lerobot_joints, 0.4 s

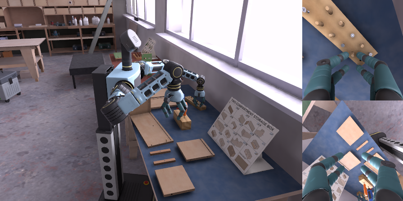R joints 140 81 -106 111 -70 115 53, 369 -373 1225, 5 3 -100, -94 34 -4, 41, tips 19 -28 131, 19 28 131, -19 28 131, -19 -28 131. L joints 83 52 -104 61 -84 70 -3, 549 422 897, 0 0 -100, 98 -20 0, 16, tips 18 16 131, 19 -16 131, -19 -16 131, -19 16 131. Torso joints 758. Base. Camera 395 -1293 1735, -13 89 -43, 99 14 -1
{"right_j1.pos": 139.6, "right_j2.pos": 81.4, "right_j3.pos": -105.6, "right_j4.pos": 110.8, "right_j5.pos": -70.2, "right_j6.pos": 114.6, "right_j7.pos": 53.2, "right_grip.pos": 36, "right_thumb_x.pos": 18.7, "right_thumb_y.pos": -28.4, "right_thumb_z.pos": 130.7, "right_index_x.pos": 18.6, "right_index_y.pos": 28.3, "right_index_z.pos": 130.8, "right_middle_x.pos": -18.6, "right_middle_y.pos": 28.0, "right_middle_z.pos": 131.0, "right_ring_x.pos": -18.6, "right_ring_y.pos": -28.1, "right_ring_z.pos": 131.2, "left_j1.pos": 82.8, "left_j2.pos": 52.4, "left_j3.pos": -103.8, "left_j4.pos": 61.3, "left_j5.pos": -84.3, "left_j6.pos": 70.5, "left_j7.pos": -2.9, "left_grip.pos": 14, "left_thumb_x.pos": 18.3, "left_thumb_y.pos": 16.0, "left_thumb_z.pos": 131.2, "left_index_x.pos": 18.6, "left_index_y.pos": -16.1, "left_index_z.pos": 131.0, "left_middle_x.pos": -18.6, "left_middle_y.pos": -15.8, "left_middle_z.pos": 131.3, "left_ring_x.pos": -18.6, "left_ring_y.pos": 16.3, "left_ring_z.pos": 131.5, "t1.pos": 758.1, "forward.pos": 0.0, "left.pos": 0.0, "turn_left.pos": 0.0}

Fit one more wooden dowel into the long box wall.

{"right_j1.pos": 139.6, "right_j2.pos": 81.4, "right_j3.pos": -105.6, "right_j4.pos": 110.8, "right_j5.pos": -70.2, "right_j6.pos": 114.6, "right_j7.pos": 53.2, "right_grip.pos": 37, "right_thumb_x.pos": 18.7, "right_thumb_y.pos": -28.9, "right_thumb_z.pos": 130.3, "right_index_x.pos": 18.6, "right_index_y.pos": 28.7, "right_index_z.pos": 130.9, "right_middle_x.pos": -18.6, "right_middle_y.pos": 28.4, "right_middle_z.pos": 131.2, "right_ring_x.pos": -18.6, "right_ring_y.pos": -29.2, "right_ring_z.pos": 130.8, "left_j1.pos": 82.8, "left_j2.pos": 52.5, "left_j3.pos": -103.9, "left_j4.pos": 61.6, "left_j5.pos": -84.5, "left_j6.pos": 70.3, "left_j7.pos": -2.6, "left_grip.pos": 4, "left_thumb_x.pos": 18.3, "left_thumb_y.pos": 10.0, "left_thumb_z.pos": 131.2, "left_index_x.pos": 18.6, "left_index_y.pos": -11.1, "left_index_z.pos": 131.0, "left_middle_x.pos": -18.6, "left_middle_y.pos": -10.8, "left_middle_z.pos": 131.3, "left_ring_x.pos": -18.6, "left_ring_y.pos": 9.3, "left_ring_z.pos": 131.5, "t1.pos": 758.1, "forward.pos": 0.0, "left.pos": 0.0, "turn_left.pos": 0.0}
